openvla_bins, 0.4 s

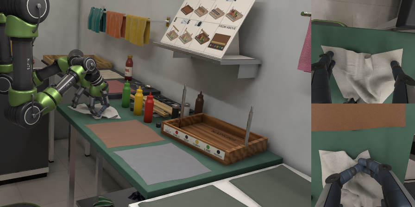R -264 46 1558, -10 95 28, -84 6 -53, 0, tips 0 -7 141, 12 -3 143, -12 4 144. L -332 1 1697, -10 95 28, 84 -7 53, 126, tips 0 75 145, 12 -76 146, -12 -74 146. Base. Camera 532, 10 -95 -28

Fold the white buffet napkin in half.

127 116 120 128 128 128 0 128 129 128 128 128 128 128 128 128 128 128 128 128 128 128 255 128 128 128 128 129 128 128 128 128 128 128 128
